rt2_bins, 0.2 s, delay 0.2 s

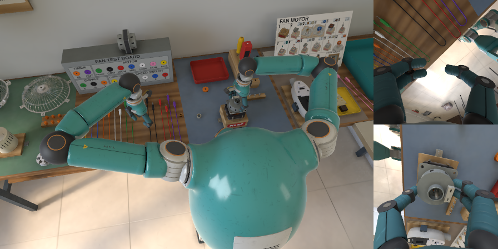R 390 -97 142, 1 0 -100, 97 26 1, 65, tips 0 -42 145, 12 40 147, -12 40 147. L 317 345 202, -1 0 -100, -76 -65 1, 32, tips 0 25 130, 12 -24 131, -12 -24 131. Base. Camera -254 233 1068, 52 -7 -85, -15 -99 -1

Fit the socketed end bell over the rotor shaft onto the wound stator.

0 128 128 123 128 128 128 153 128 127 128 128 129 128 128 129 128 128 128 128 128 128 128 190 128 128 128 128 128 128 128 128 128 128 128 128
